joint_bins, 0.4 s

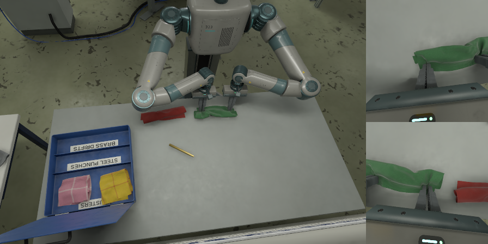R joints 76 27 -100 142 61 -94 116, 377 -90 895, 15 0 -99, -1 -100 0, 7. L joints 72 27 -97 141 58 -97 109, 386 82 895, 19 -1 -98, -8 -100 0, 2. Torso joints 752. Base. Camera 1030 -316 2045, -45 8 -89, 11 99 4

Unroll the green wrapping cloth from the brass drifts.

132 129 132 126 138 130 122 13 131 128 136 121 146 128 132 0 128 128 128 128
